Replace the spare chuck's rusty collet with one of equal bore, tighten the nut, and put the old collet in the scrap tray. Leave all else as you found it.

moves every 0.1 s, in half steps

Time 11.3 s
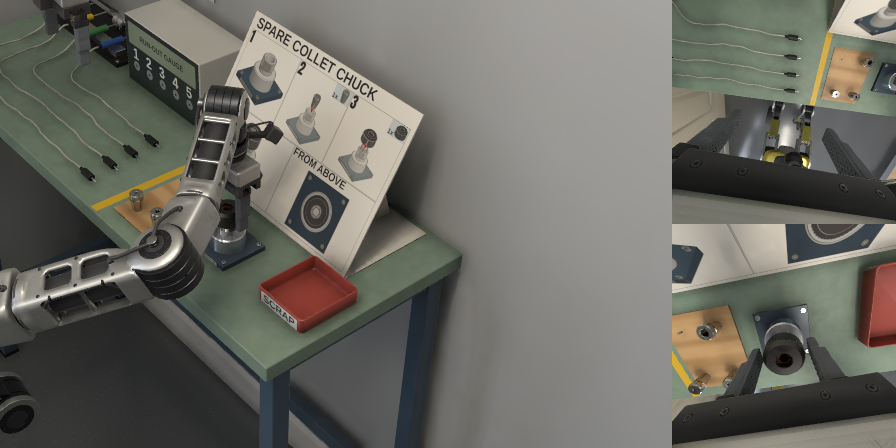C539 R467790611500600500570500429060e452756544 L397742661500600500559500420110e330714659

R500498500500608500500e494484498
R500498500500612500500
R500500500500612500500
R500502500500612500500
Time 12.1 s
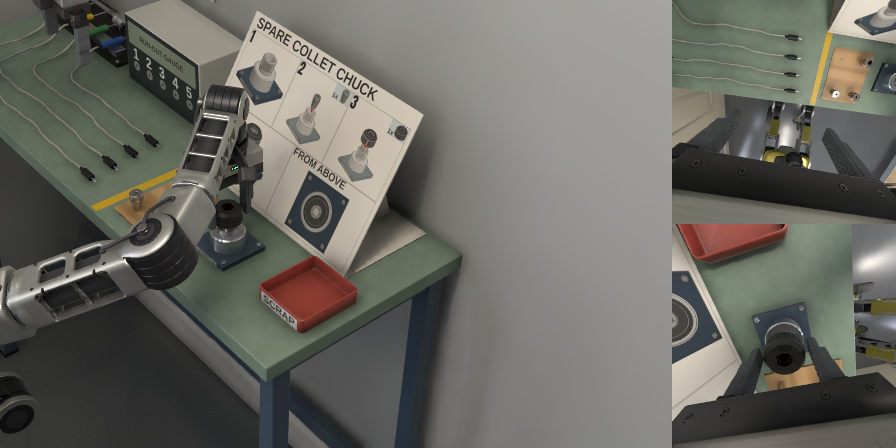C539 R467790611500600500417500444060e450751543 L397742661500600500559500420110e330714659

R500500500500612500500e493484497
R500500500502612501500
R500500500500614500500
R500500500500614500500
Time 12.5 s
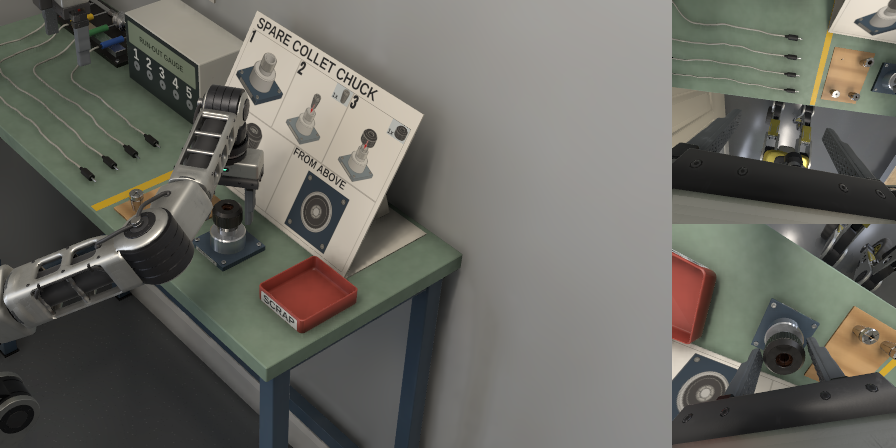C539 R467790611500600500403500525060e449748542 L397742661500600500559500420110e330714659

R499500502500612500500e489482500
R500500500500612500500
R500500500500612500500
R500500500500612500500
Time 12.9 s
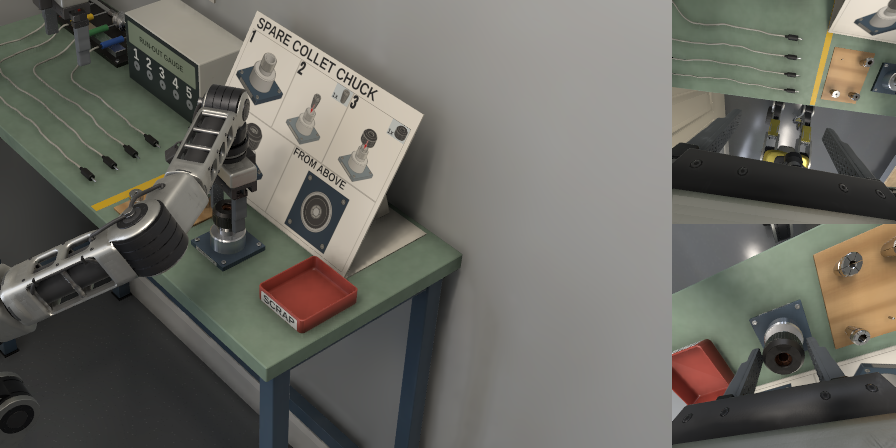C539 R467790611500600500453500588060e447745543 L397742661500600500559500420110e330714659

R500500500500612500500e488480502
R500498500500612500500
R500498500500614500500
R500500500500614500500
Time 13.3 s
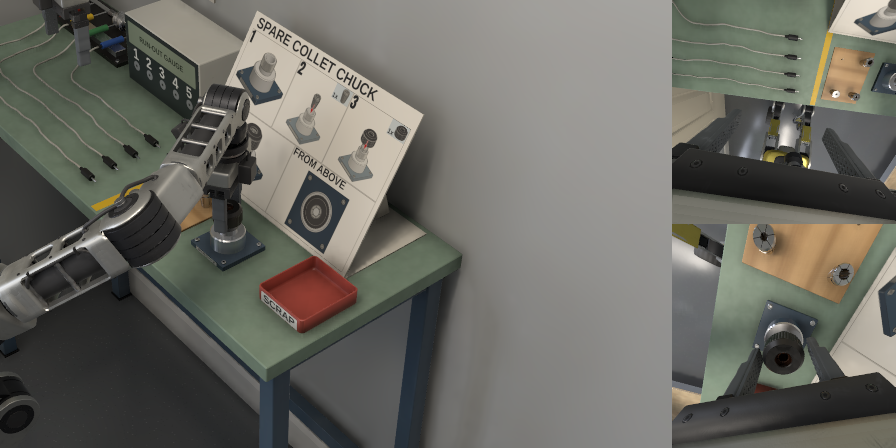C539 R467790611500600500535500594060e444741543 L397742661500600500559500420110e330714659

R500500500500612500500
R500500500500612500500e485478505
R500500500500612500500e492488503
R500500500500604500500
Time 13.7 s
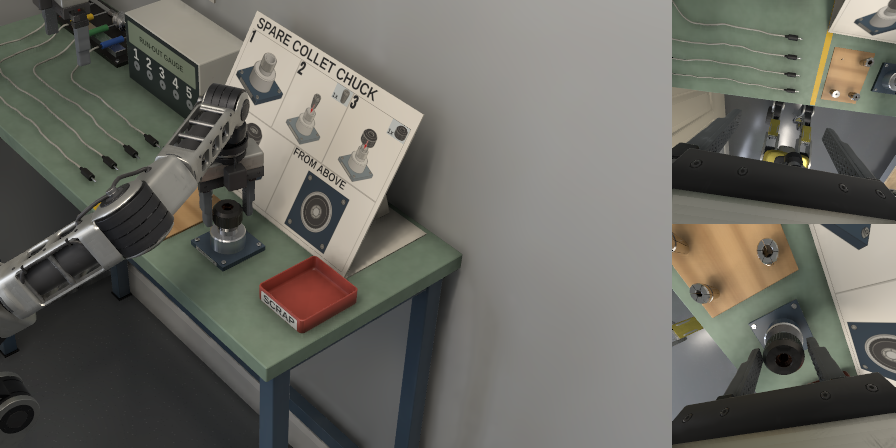C539 R467790611500600500592500538060e442737543 L397742661500600500559500420110e330714659

R500502500500566500500
R500500500500524500500
R500500500
hold
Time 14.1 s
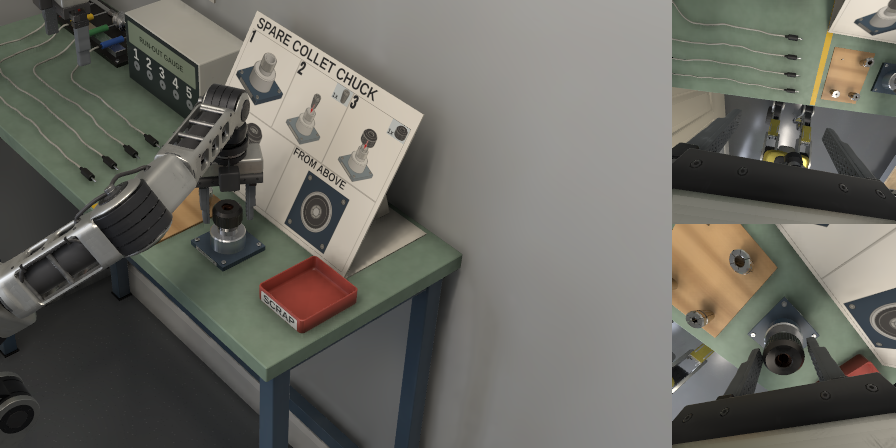C539 R467790611500600500598500519060e441737544 L397742661500600500559500420110e330714659

R500500500500500500460
R500500500500500500460
R500500500500500500460
R502500501500500500490
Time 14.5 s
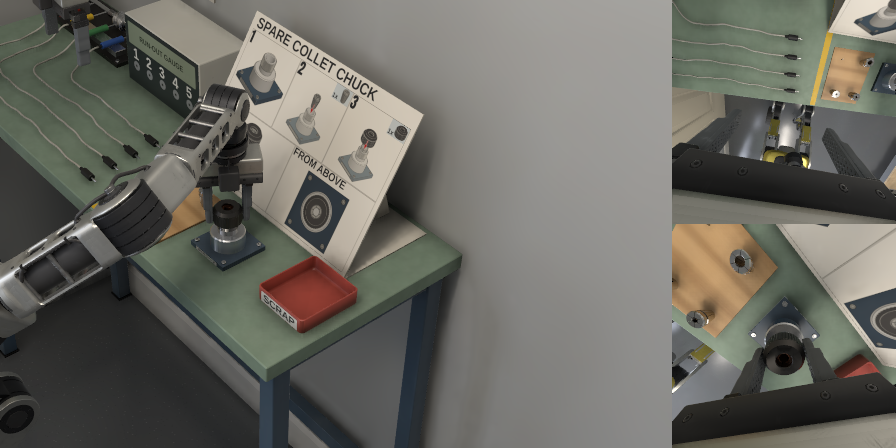C539 R467790611500600500598500519049e441737544 L397742661500600500559500420110e330714659

R502500501500492500490
R502500501500454500490
R502500501500412500500
R502500501500390500500
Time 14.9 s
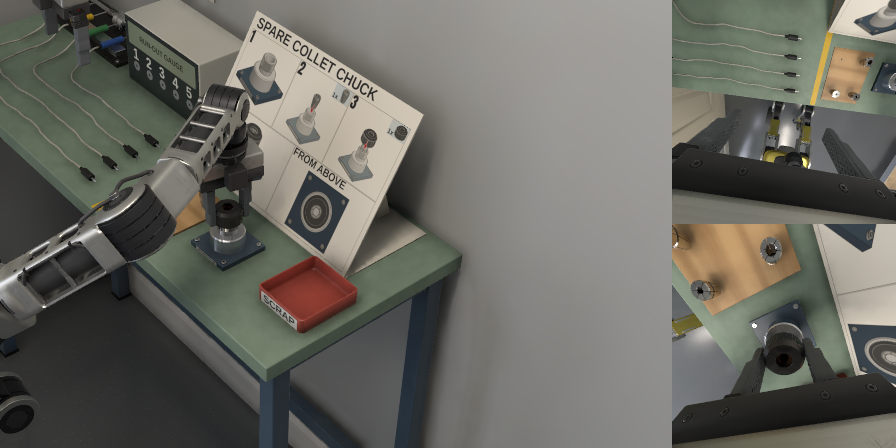C539 R467790611500600500581500558049e443738543 L397742661500600500559500420110e330714659

R502500501500386500500
R502500501500386500500
R502500501500386500500
R502500501500386500500
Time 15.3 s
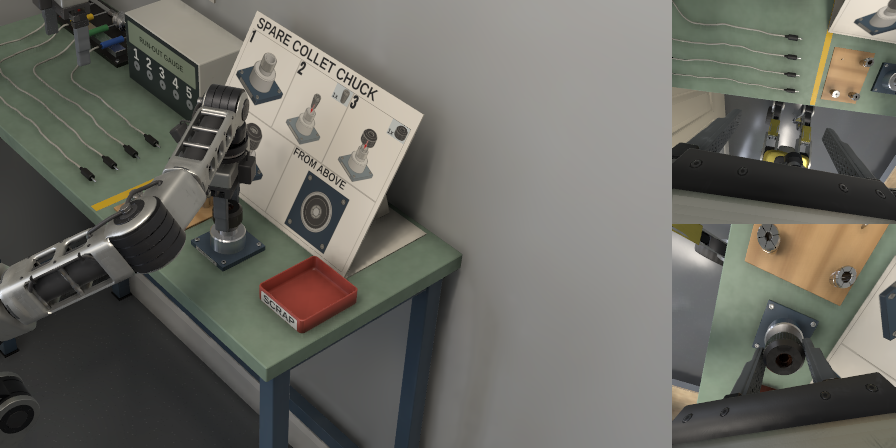C539 R467790611500600500521500598049e446743543 L397742661500600500559500420110e330714659

R502500501500386500500e506514500
R502500501500386500500
R502500501500386500500
R502500501500386500500
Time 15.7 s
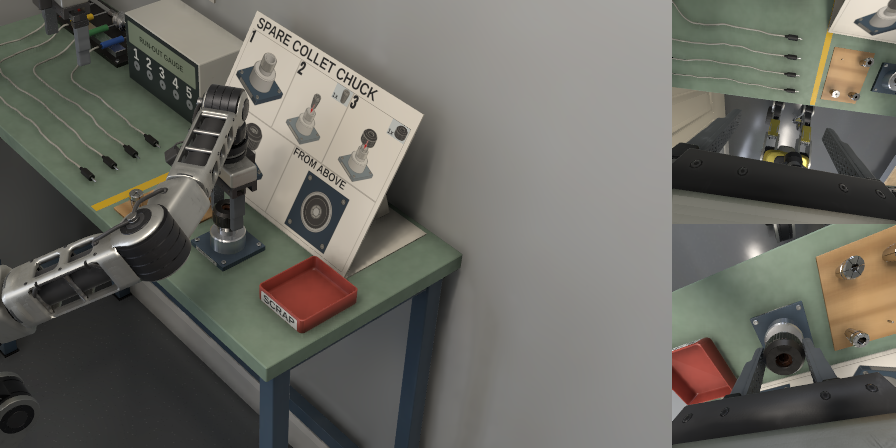C539 R467790611500600500434500575049e448746542 L397742661500600500559500420110e330715659

R501500503500386500500
R501500503500386500500e506510502
R501500503500386500500
R501500503500386500500
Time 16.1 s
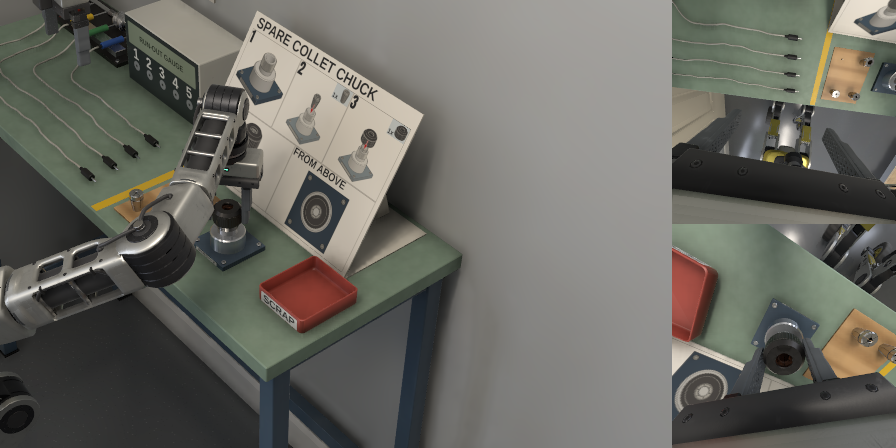C539 R467790611500600500401500511049e449749543 L397742661500600500559500420110e330714659

R501500503500386500500
R501500503500386500500
R501500503500386500500e504508502
R501500503500386500500
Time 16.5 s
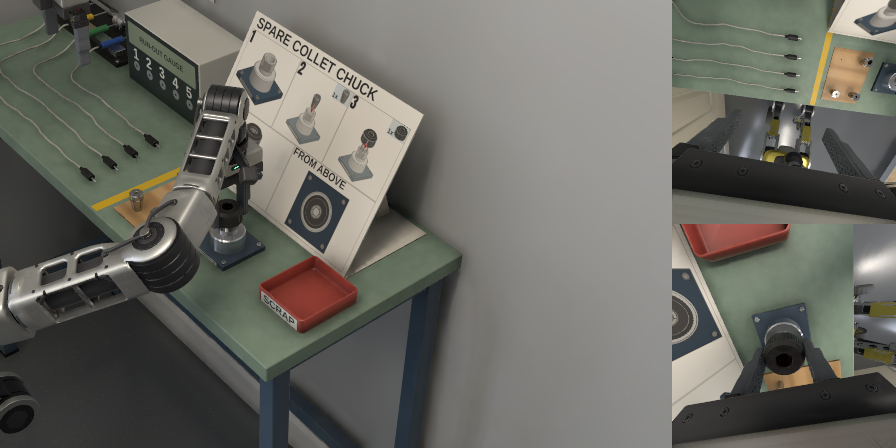C539 R467790611500600500432500426049e451752543 L397742661500600500559500420110e330714659

R499500502500384500500
R499500502500384500500
R499500502500386500500
R499500502500386500500e503506503
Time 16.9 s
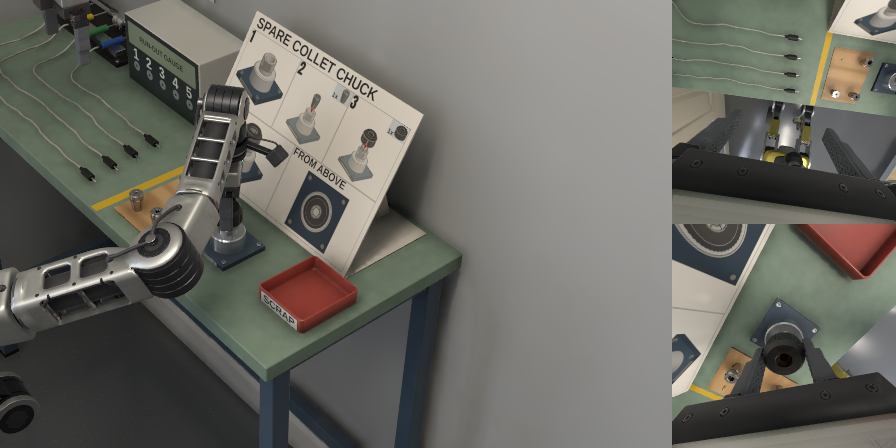C539 R467790611500600500510500401049e452755543 L397742661500600500559500420110e330714659

R499500502500388500500
R499500502500388500500
R500500500500394500500
R500500500500432500500
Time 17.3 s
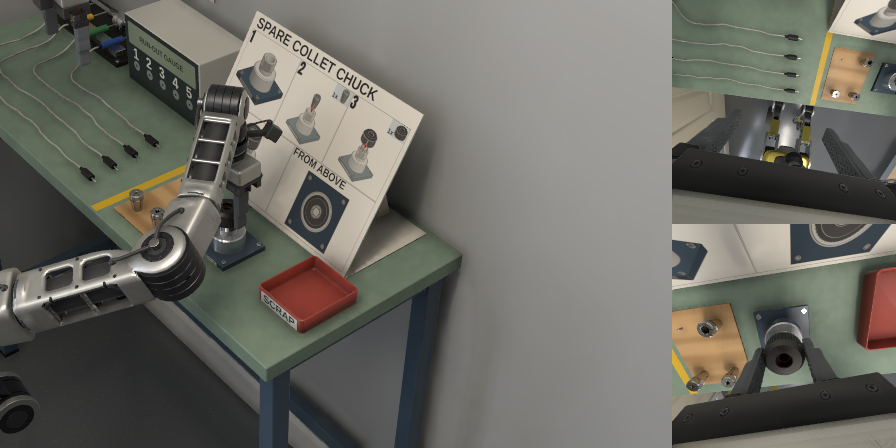C539 R467790611500600500577500436049e452757544 L397742661500600500559500420110e330714659

hold
hold
R500500500500500500500
R500500500500500500511
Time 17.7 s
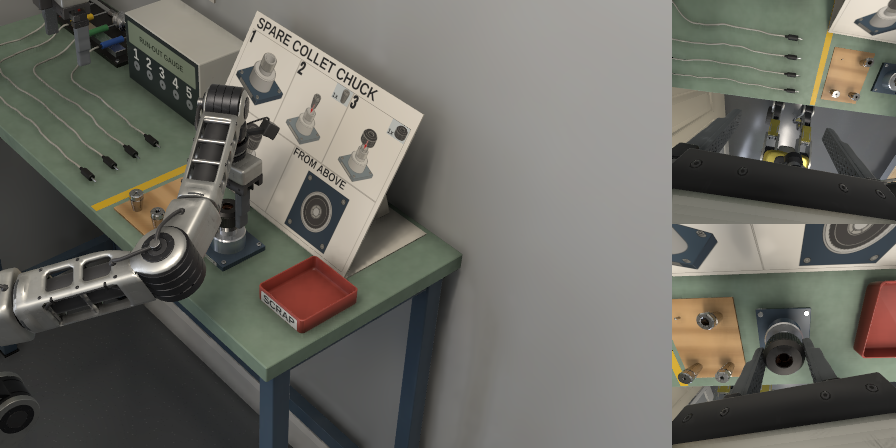C539 R467790611500600500580500440049e453757544 L397742661500600500559500420110e330714659

hold
hold
hold
R500500500500508500500
R500500500500546500500
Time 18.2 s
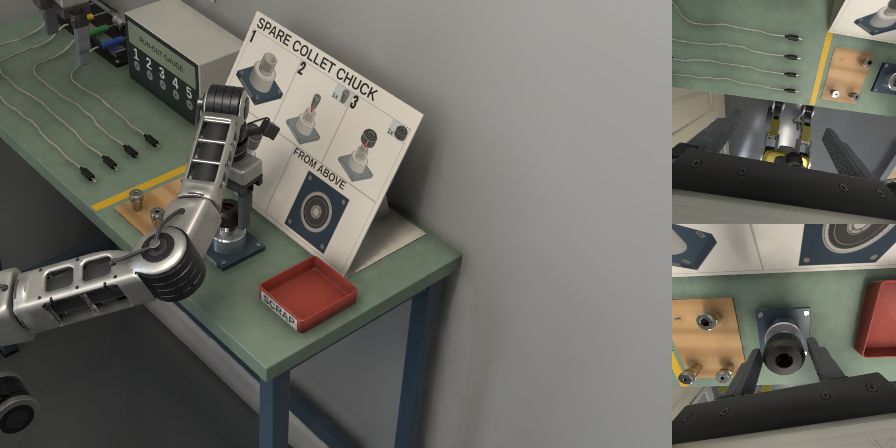C539 R467790611500600500579500438060e453757544 L397742661500600500559500420110e330714659

R500500500500588500500e490474494
R500500500500608500500
R500498500500612500500e491476496
R500500500500612500500
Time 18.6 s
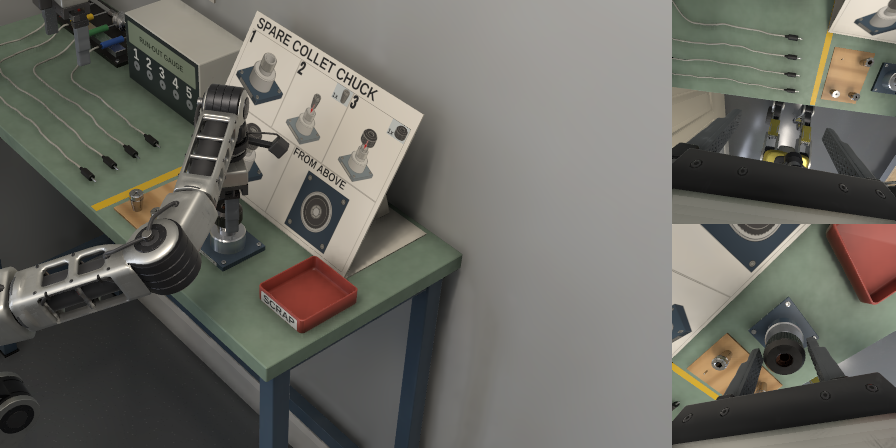C539 R467790611500600500528500404060e451753543 L397742661500600500559500420110e330714659

R500500500500614500500
R500500500500614500500
R500500500500612500500e493486497
R500500500500612500500
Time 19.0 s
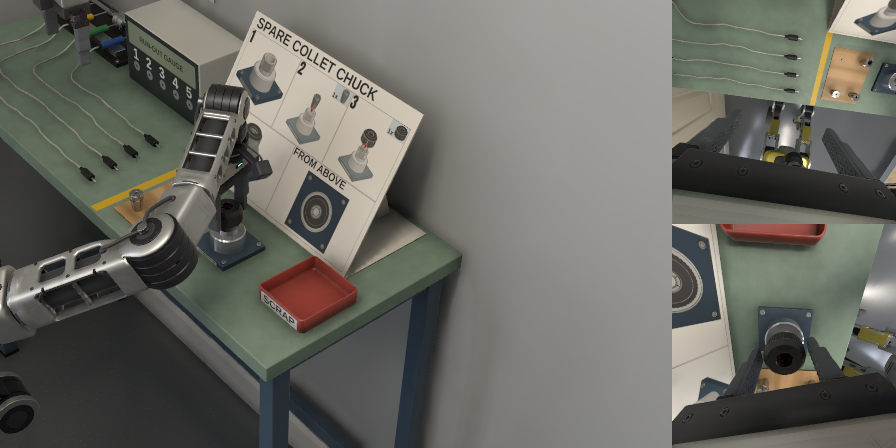C539 R467790611500600500438500421060e450750543 L397742661500600500559500420110e330714659

R500500500500612500500
R500500500501612498500
R500498500501612498500e490482498
R500500500502614501500
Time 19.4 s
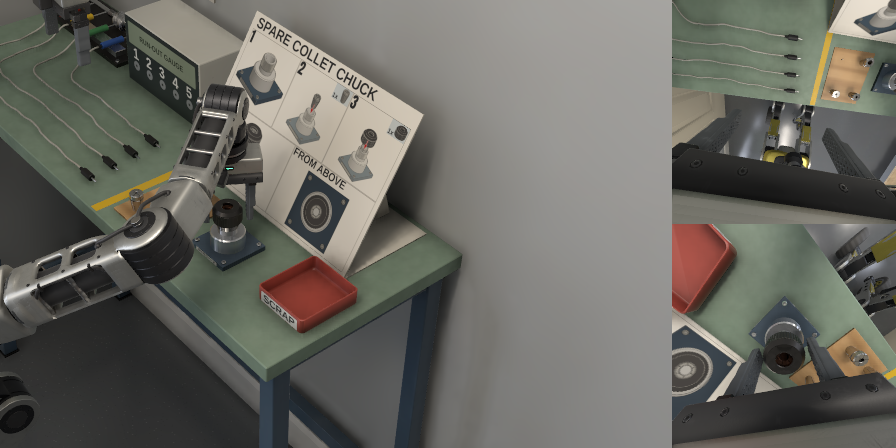C539 R467790611500600500402500482060e448747543 L397742661500600500559500420110e330714659

R500500500500614500500
R500500500500612500500e491482501
R500500500500612500500
R500500500500612500500
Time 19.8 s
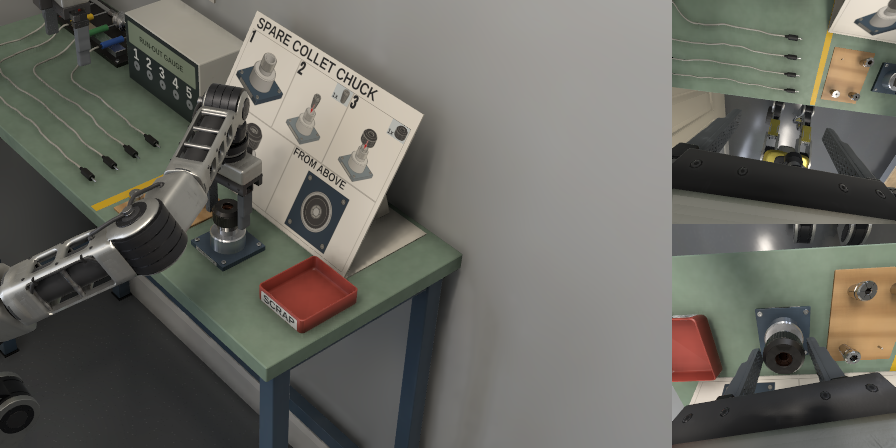C539 R467790611500600500428500570060e446744543 L397742661500600500559500420110e330714659

R500500500500612500500
R500498500500612500500
R500500500500612500500
R500500500500614500500
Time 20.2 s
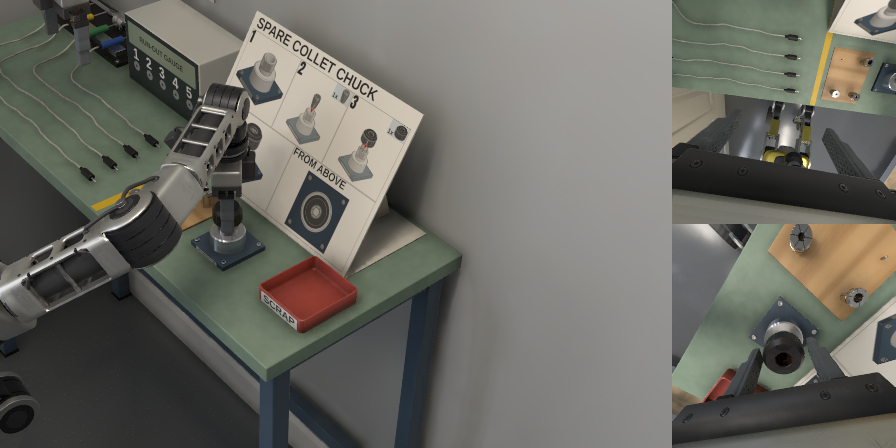C539 R467790611500600500503500600060e444741543 L397742661500600500559500420110e330714659

R500500500500614500500
R500500500500612500500
R500500500500604500500
R500500500500566500500
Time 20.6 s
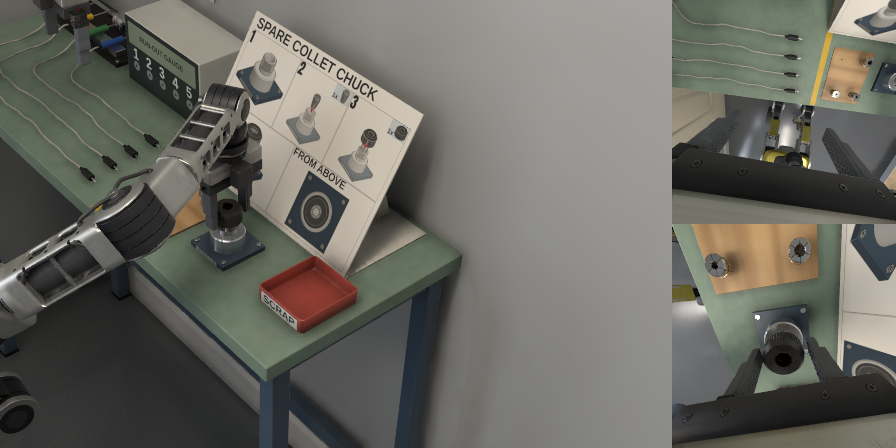C539 R467790611500600500575500566060e442738543 L397742661500600500559500420110e330714659

R500500500500524500500
hold
hold
R500500500500500500460
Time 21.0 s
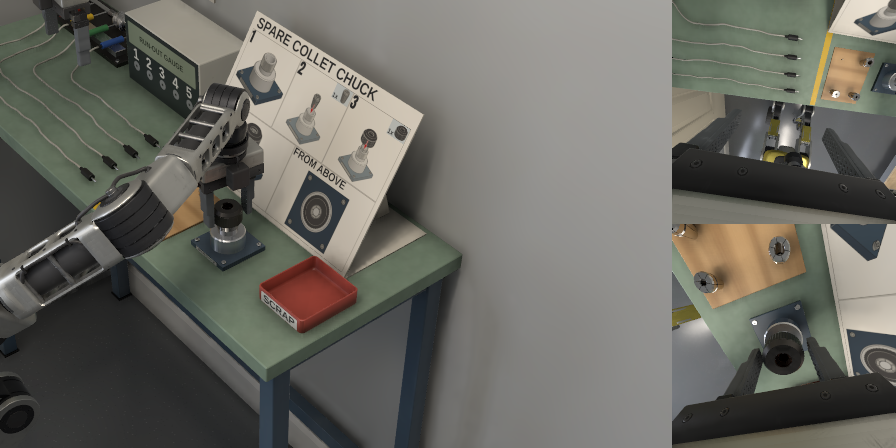C539 R467790611500600500582500557060e442737544 L397742661500600500559500420110e330714659

R500500500500500500460
R502500501500500500460
R502500501500500500490
R502500501500492500490
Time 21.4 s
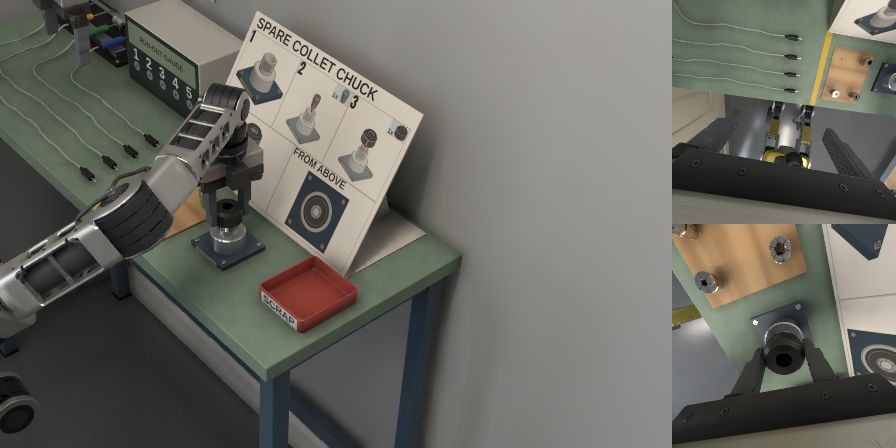C539 R467790611500600500582500558049e442737544 L397742661500600500559500420110e330714659

R502500501500452500490
R502500501500412500500
R502500501500392500500
R502500501500386500500
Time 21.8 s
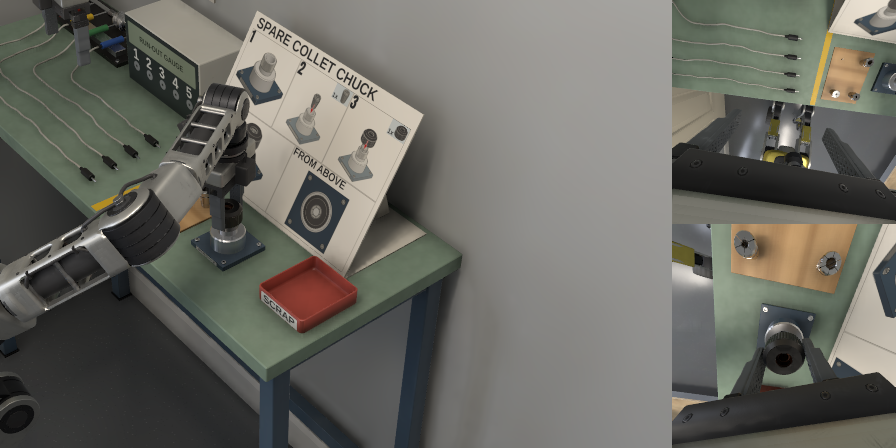C539 R467790611500600500532500595049e444740543 L397742661500600500559500420110e330714659

R502500501500384500500
R502500501500386500500
R502500501500386500500e507512499
R502500501500386500500
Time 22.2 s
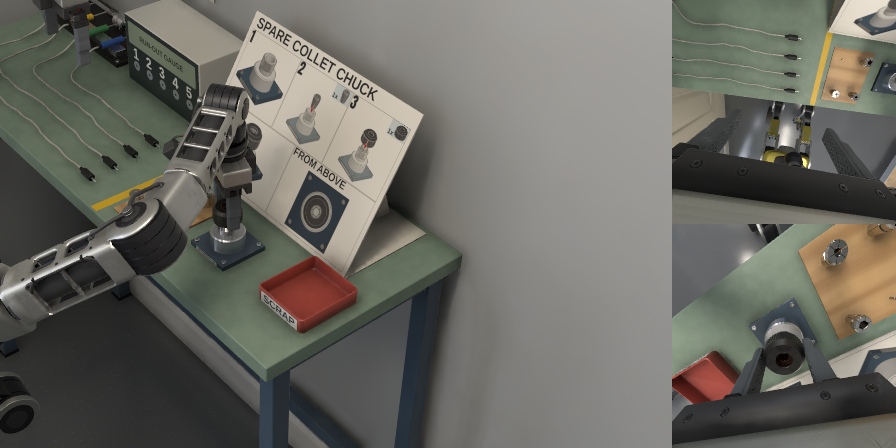C539 R467790611500600500460500592049e446744543 L397742661500600500559500420110e330714659

R502500501500386500500
R502500501500386500500
R501500503500386500500
R501500503500386500500e506512502
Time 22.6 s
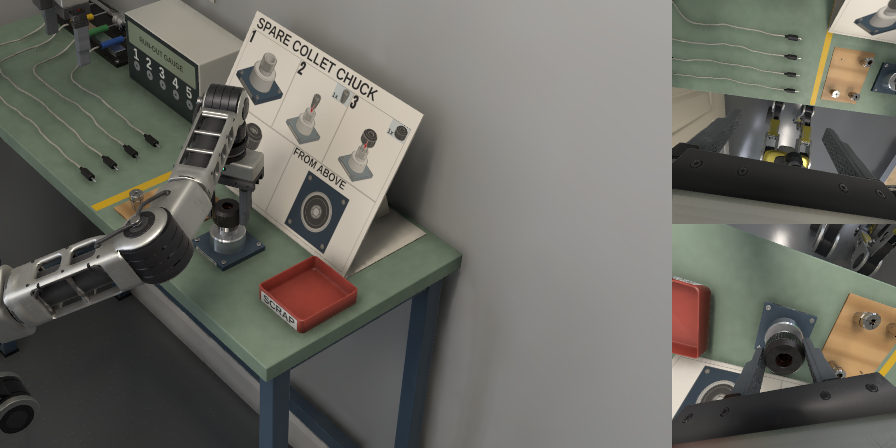C539 R467789611500600500402500522049e448748542 L397742661500600500559500420110e330714659

R501500503500384500500
R501500503500384500500
R501500503500386500500
R501500503500386500500e504510502
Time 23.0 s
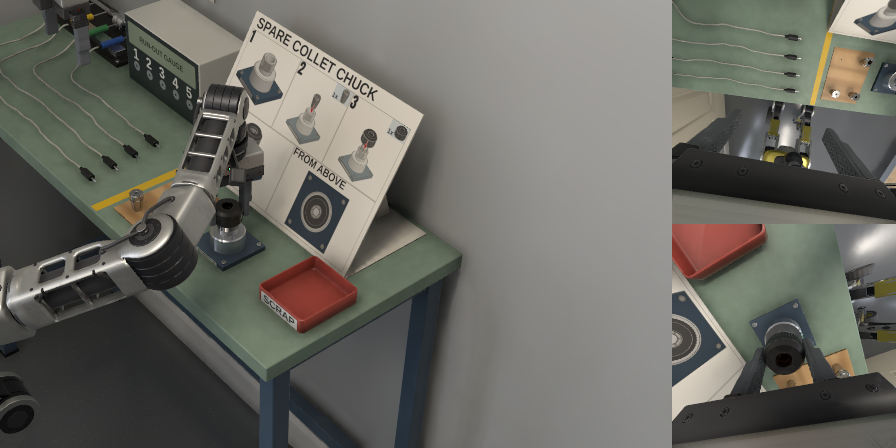C539 R467789611500600500419500442049e450751543 L397742661500600500559500420110e330714659

R501500503500386500500
R501500503500386500500
R501500503500386500500
R501500503500386500500
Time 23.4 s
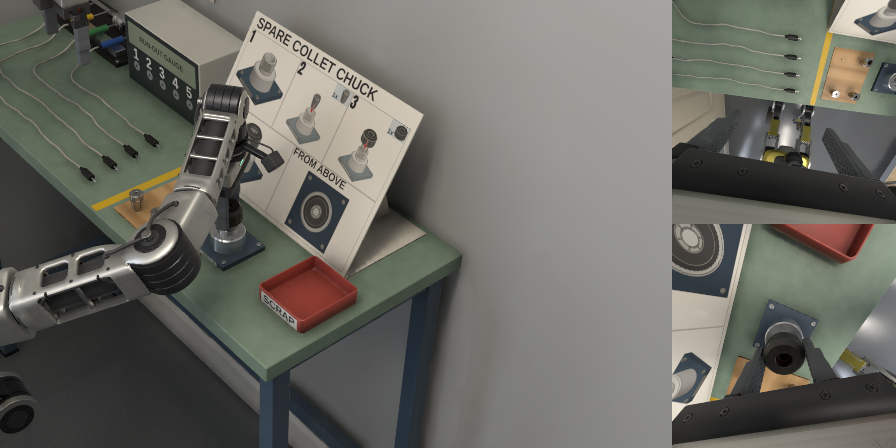C539 R467789611500600500489500401049e451753543 L397742661500600500559500420110e330714659

R499500502500386500500e504508502
R500500500500384500500
R499500502500384500500
R502500501500394500500
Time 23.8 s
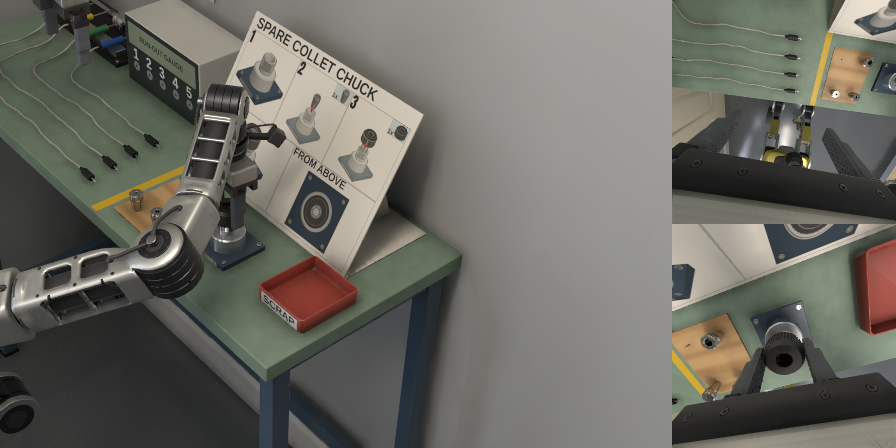C539 R467789611500600500567500425049e452756544 L397742661500600500559500420110e330714659

R501500503500434500500
R502500501500476500500
hold
hold
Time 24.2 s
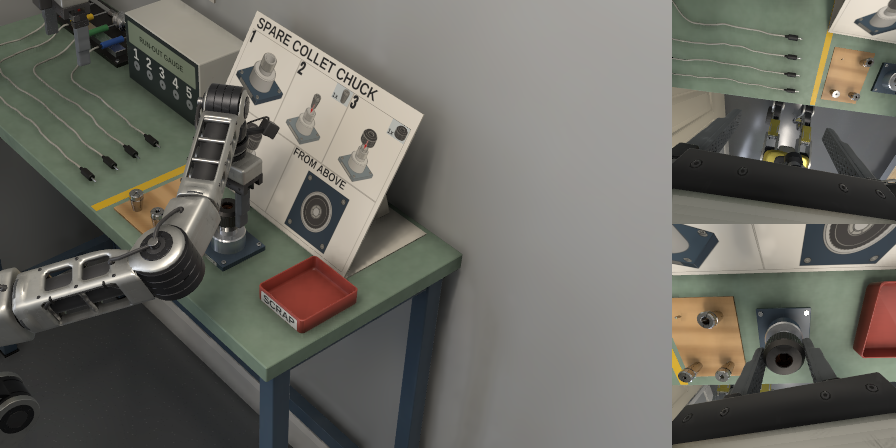C539 R467789611500600500580500440049e452757544 L397742661500600500559500420110e330714659

R500500500500502500511
hold
hold
R500500500500500500500
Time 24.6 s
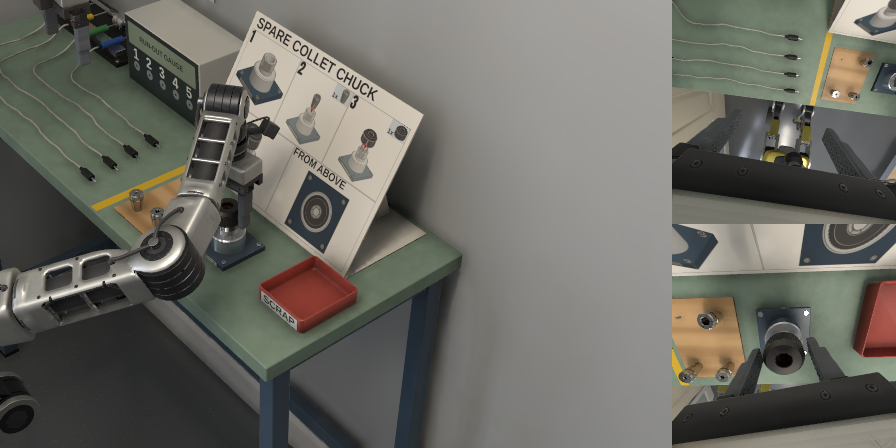C539 R467789611500600500580500440060e452757544 L397742661500600500559500420110e330714659

R500500500500508500500
R500500500500546500500e496490498
R500500500500588500500
R500500500500608500500
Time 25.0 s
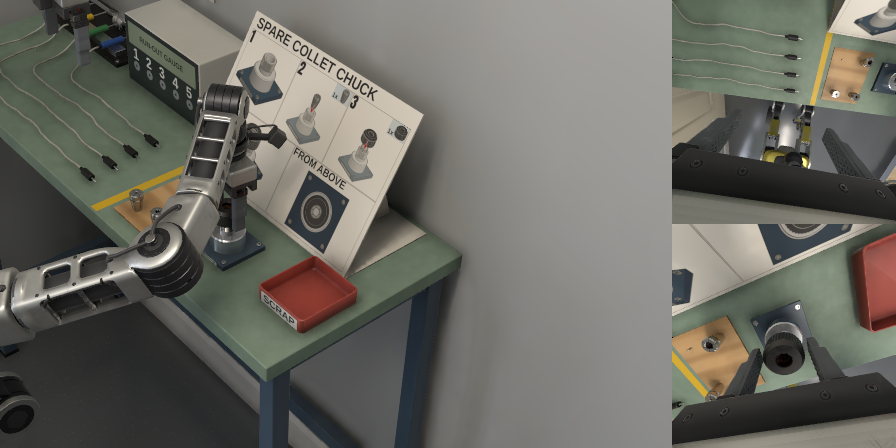C539 R467789611500600500547500412060e452755544 L397742661500600500559500420110e330714659

R500500500500612500500
R499500502500614500500e494486498
R499500502500614500500
R500498500500612500500
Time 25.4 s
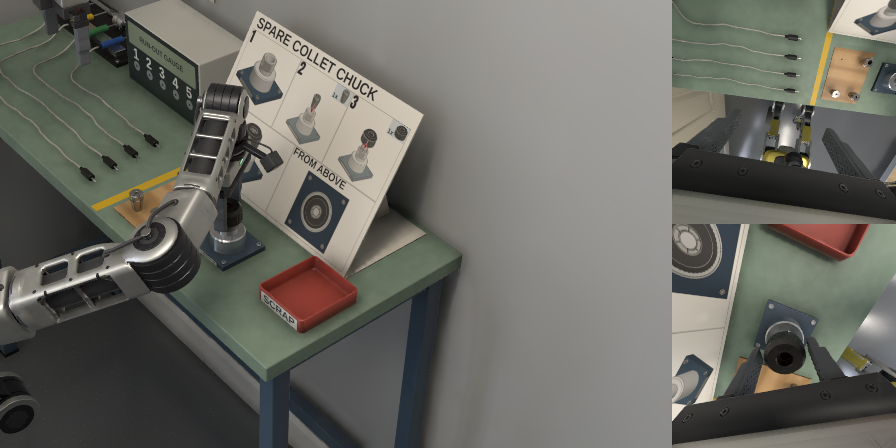C539 R467789611500600500475500403060e451753543 L397742661500600500559500420110e330714659

R501500498500612500500
R500500500500612500500e493484497
R500500500500612500500
R500500500500612500500
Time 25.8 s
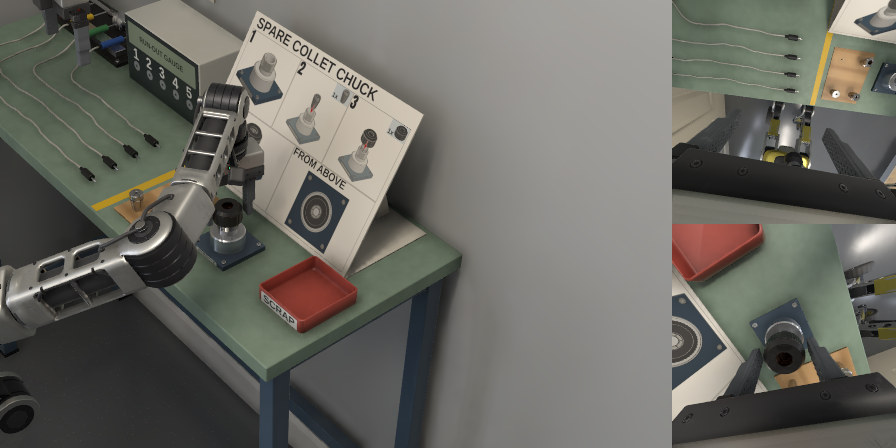C539 R467789611500600500412500453060e450750543 L397742661500600500559500420110e330714659

R500500500500614500500
R500500500500614500500
R500500500501612498500e490482498
R500500500500612500500
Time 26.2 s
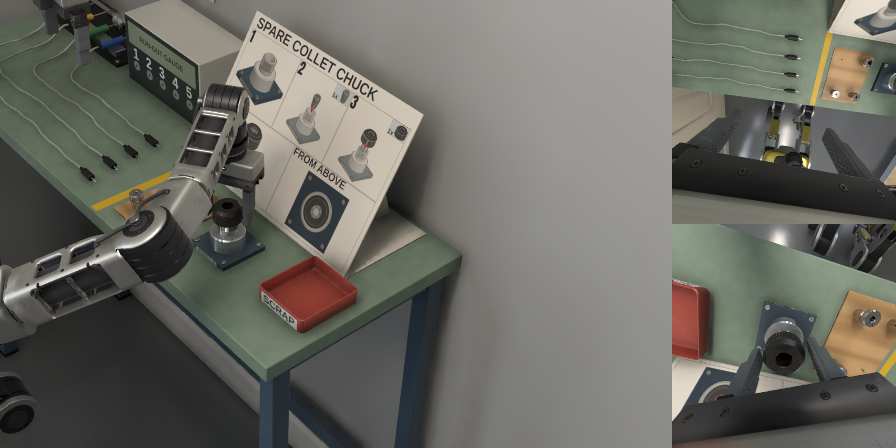C539 R467789611500600500406500534060e448747543 L397742661500600500559500420110e330714659

R500498500500612500500
R500500500500612500500
R500500500500612500500e489480500
R500500500500612500500
